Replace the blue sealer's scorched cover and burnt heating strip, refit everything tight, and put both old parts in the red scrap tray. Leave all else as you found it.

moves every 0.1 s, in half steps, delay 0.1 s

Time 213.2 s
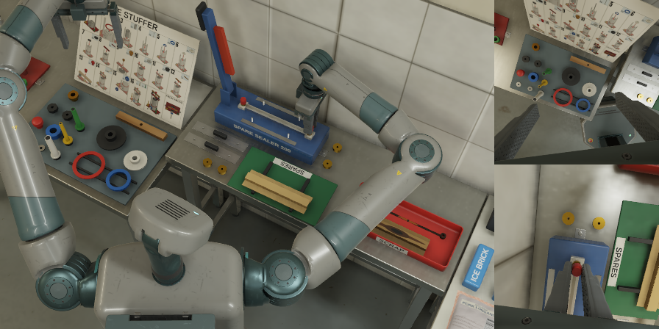C558 R541883522500600500450500413017e597827459 L398815541500600500600500501128e366769465

hold
hold
hold
R499504498
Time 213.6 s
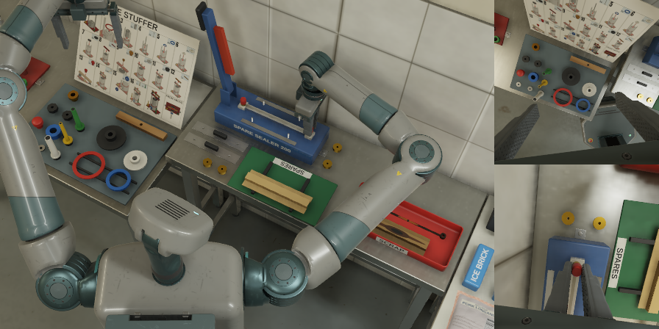C558 R541885522500600500450500413017e597827459 L398815541500600500600500501128e366769465

R499510498
R499516498
R499518498
R499524498
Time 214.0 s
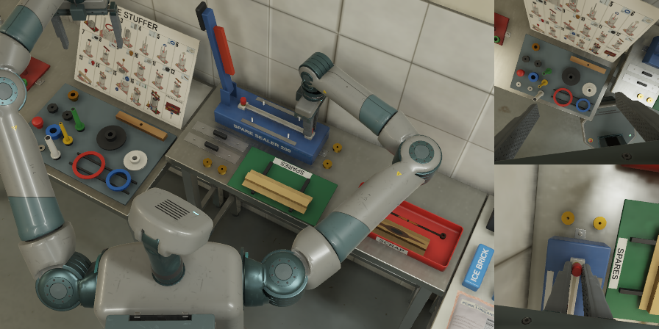C558 R541886522500600501450500413017e597828459 L398815541500600500600500501128e366769465

R499530498
R499532498
Re499508503
R501518497
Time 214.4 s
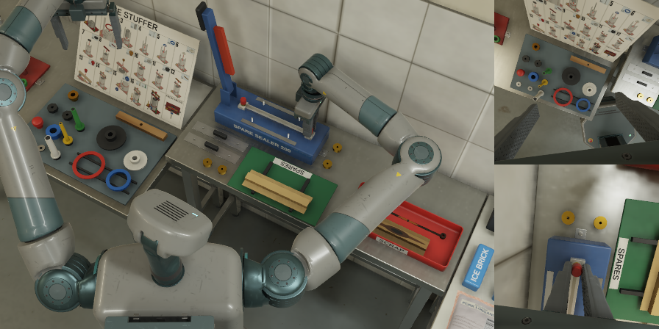C558 R540887522500600501450501413018e597829459 L398815541500600500600500501128e367769465

R501506497
R501502497
hold
hold
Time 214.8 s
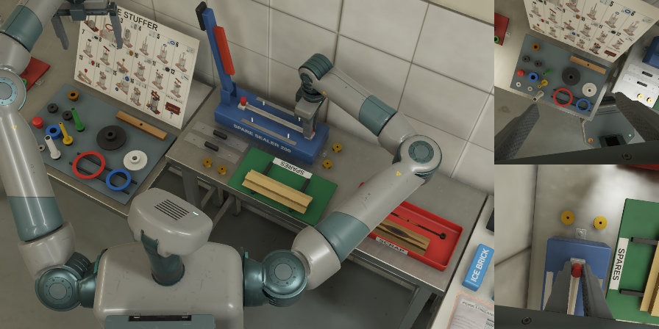C558 R540887522500600500450500413017e597828459 L398815542500600500600500501128e366769465

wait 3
R501496497
R501490497
hold
hold
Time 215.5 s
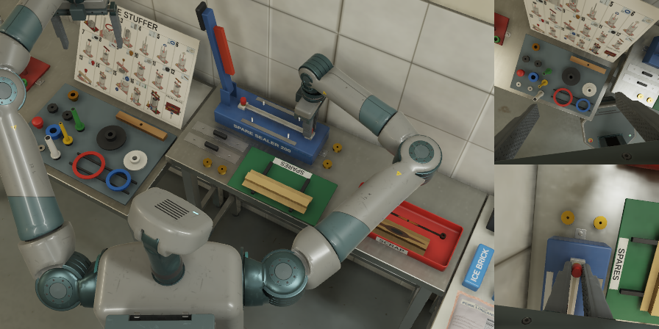C558 R540887522500600500450500413017e597828459 L398815542500600500600500501128e366769465

hold
R501490497500500500510
hold
hold
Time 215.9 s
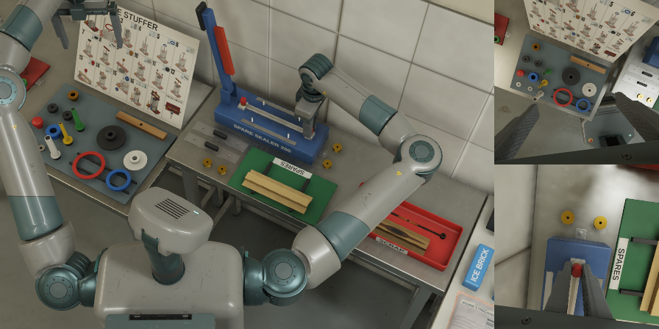C558 R541886522500600500450500413027e597828459 L398815542500600500600500501128e366768465

R497496499
hold
R497492499
R498486496
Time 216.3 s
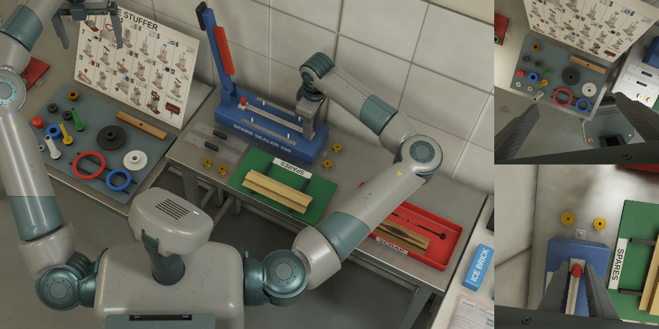C558 R541886522500600500450500413027e597827459 L398815542500600500600500501128e366769465

R498474496
R496466495
R490460487
R480460474
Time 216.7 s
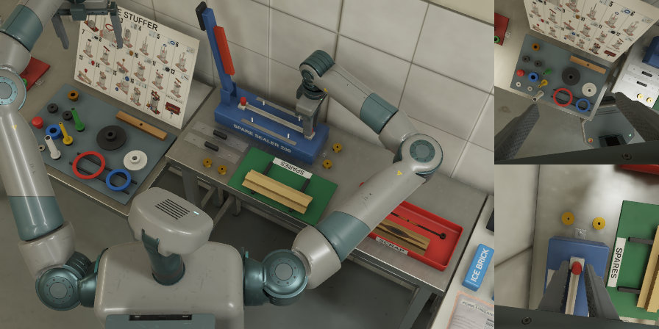C558 R541882522500600500450500413027e597826459 L398815541500600500600500501128e366769465

R465474448
R448492424500500500509
R437514407e504500494
R429528400500498500500e503504497
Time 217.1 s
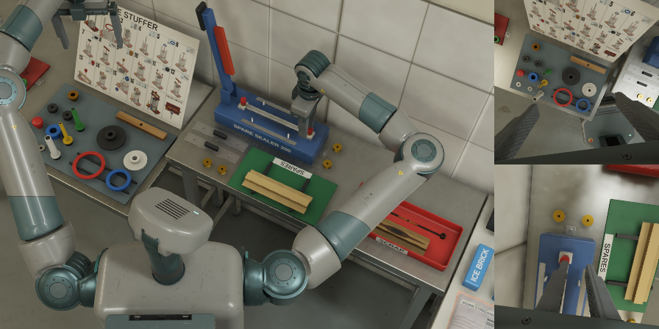C558 R535879514500600501450500413036e598824458 L398815541500600500600500501128e366769465

R428536398e497508503
R428540398e493512509
R431542399e490510513
R433540405
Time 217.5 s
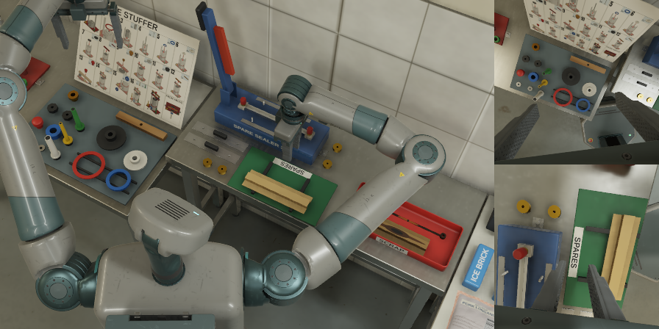C558 R524884498500600501451501413036e598825458 L398815541500600500600500501128e366769465

R442532416
R451524432
R470514454
hold
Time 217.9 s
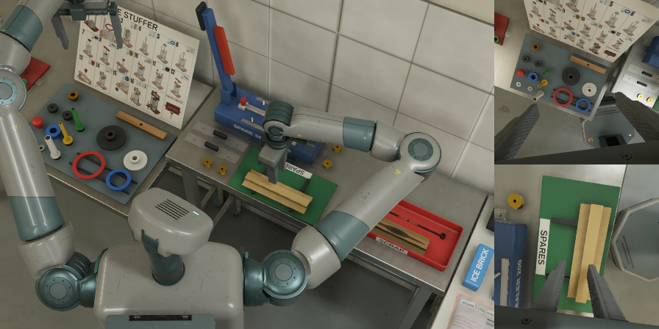C558 R515890485500600501451501413036e596826461 L398815541500600500600500501128e366769465

hold
hold
hold
R499518498
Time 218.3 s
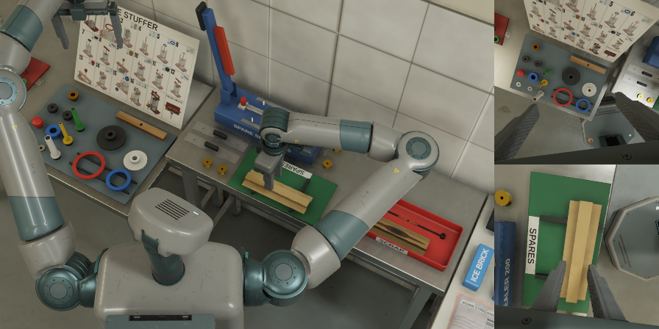C558 R514891483500600500451500413036e595827461 L398815542500600500600500501128e366769465

R498536496499498498500
R498546496
R499542498
R499532498500500500500
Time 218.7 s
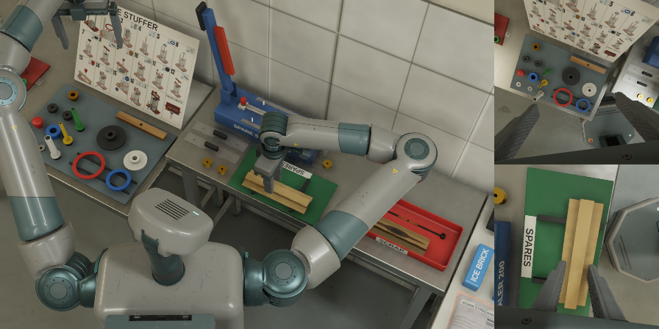C558 R514897483501600500452500412036e595830462 L398815542500600500600500501128e366769465

R499520498
R498512496
hold
hold
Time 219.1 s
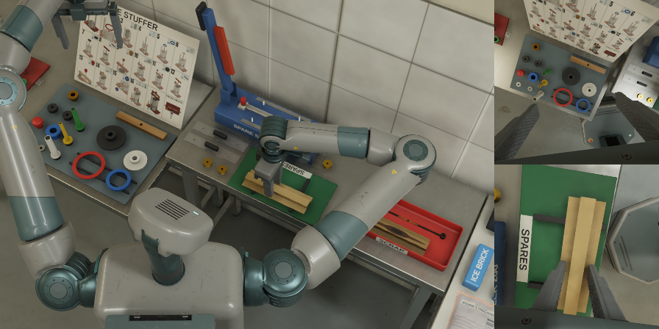C558 R514900483500600500452500412036e595832462 L398815541500600500600500501128e366769465

hold
R499498498500500500496
hold
hold
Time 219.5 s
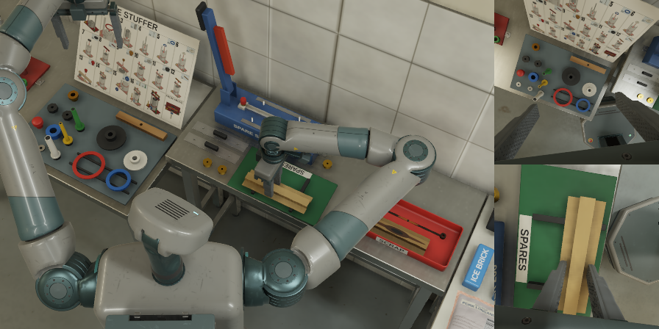C558 R514900483500600500452500412032e595832462 L398815541500600500600500501128e366769465

R499498498500500500496
hold
R497498499500500500496
hold
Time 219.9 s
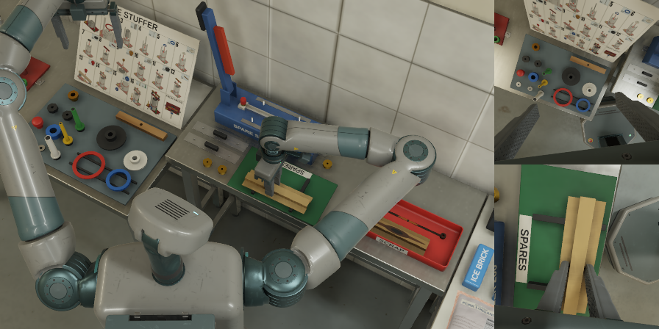C558 R514900483500600500452500412024e595832462 L398815541500600500600500501128e366769465

R499498498500500500496
R499498498
R499498498500500500496
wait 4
R499492498
R500482500
